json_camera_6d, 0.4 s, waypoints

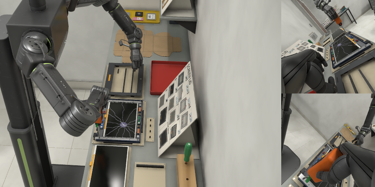R -197 80 1708, -5 77 63, -8 -63 77, 34, tips 19 14 104, 15 63 105, 2 60 104, -10 57 102, -23 57 92. L -38 -126 2062, -3 91 41, -13 -41 90, 18, tips 14 -18 91, 14 -60 91, 5 -37 62, -8 -34 56, -18 -33 50. Base. Camera 1340, 2 -77 -64
{"right": {"position": [-0.197, 0.080, 1.708], "rotation": [-0.996, 0.015, -0.091, -0.080, -0.635, 0.769], "gripper": 0.034, "thumb": [0.019, 0.014, 0.104], "index": [0.015, 0.063, 0.105], "middle": [0.002, 0.060, 0.104], "ring": [-0.010, 0.057, 0.102], "little": [-0.023, 0.057, 0.092]}, "left": {"position": [-0.038, -0.126, 2.062], "rotation": [-0.991, 0.031, -0.133, -0.134, -0.413, 0.901], "gripper": 0.018, "thumb": [0.014, -0.018, 0.091], "index": [0.014, -0.060, 0.091], "middle": [0.005, -0.037, 0.062], "ring": [-0.008, -0.034, 0.056], "little": [-0.018, -0.033, 0.050]}, "base": [0.000, 0.000, 0.000]}

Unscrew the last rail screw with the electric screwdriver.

{"right": {"position": [-0.196, 0.083, 1.708], "rotation": [-0.996, 0.014, -0.092, -0.080, -0.635, 0.769], "gripper": 0.020, "thumb": [0.018, 0.058, 0.085], "index": [0.017, 0.036, 0.096], "middle": [0.004, 0.048, 0.100], "ring": [-0.010, 0.053, 0.101], "little": [-0.023, 0.057, 0.092]}, "left": {"position": [-0.038, -0.126, 2.061], "rotation": [-0.991, 0.031, -0.133, -0.134, -0.413, 0.901], "gripper": 0.018, "thumb": [0.014, -0.018, 0.091], "index": [0.014, -0.061, 0.091], "middle": [0.005, -0.037, 0.063], "ring": [-0.008, -0.034, 0.056], "little": [-0.018, -0.033, 0.050]}, "base": [0.000, 0.000, 0.000]}
